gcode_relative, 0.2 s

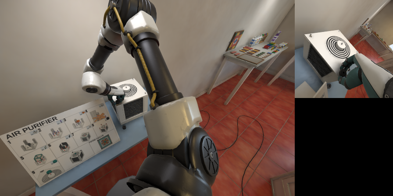R 401 -435 225, 0 0 -100, -26 -97 0, 21, tips 16 29 124, 25 64 126, 6 66 125, -10 43 56, -22 42 51. Base. Head -64 42. Camera 44 -80 703, 30 -66 -68, -90 -44 3

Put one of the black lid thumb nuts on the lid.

G91 G1 X-0.6 Y3.8 Z0.7 A-0.1 B0.1 C8.1 S46.1
M100 (thumb) -1.1 -15.1 0.0
M100 (index) 0.7 18.4 -0.7
M100 (middle) 0.0 16.0 0.1
M100 (ring) -0.2 -2.3 3.4
M100 (little) 0.6 -2.0 4.0
